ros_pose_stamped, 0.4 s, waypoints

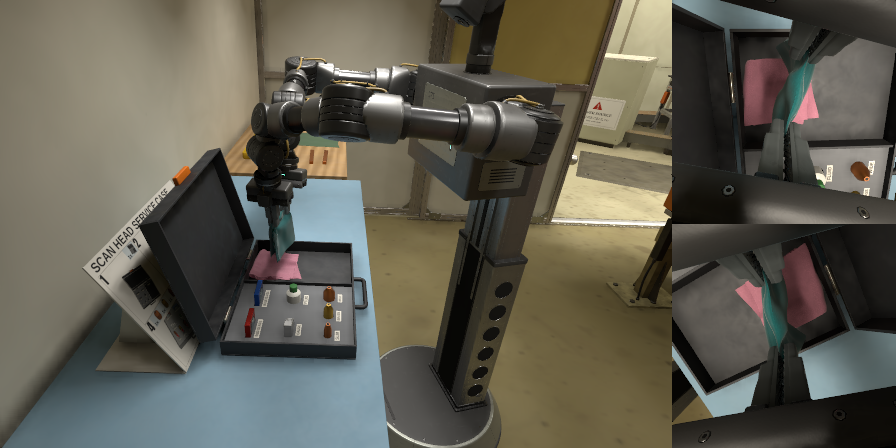R 530 -94 175, 8 15 -99, 88 -47 0, 3. L 569 -25 176, -8 -14 -99, -88 47 0, 4. Base. Camera 659 955 697, -23 -85 -47, -97 24 3
right_pose: {position: {x: 0.5300, y: -0.0940, z: 0.1753}, orientation: {x: -0.855, y: -0.511, z: -0.073, w: 0.046}}
right_gripper: {position: 0.0035}
left_pose: {position: {x: 0.5689, y: -0.0251, z: 0.1756}, orientation: {x: 0.511, y: -0.856, z: 0.041, w: 0.072}}
left_gripper: {position: 0.0037}
base: {forward: 0.0000, left: 0.0000, turn_left: 0.000}

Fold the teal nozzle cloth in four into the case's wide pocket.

right_pose: {position: {x: 0.5518, y: -0.0907, z: 0.1740}, orientation: {x: -0.825, y: -0.558, z: -0.070, w: 0.050}}
right_gripper: {position: 0.0000}
left_pose: {position: {x: 0.5821, y: -0.0194, z: 0.1738}, orientation: {x: 0.557, y: -0.826, z: 0.047, w: 0.071}}
left_gripper: {position: 0.0000}
base: {forward: -0.0001, left: 0.0000, turn_left: 0.000}
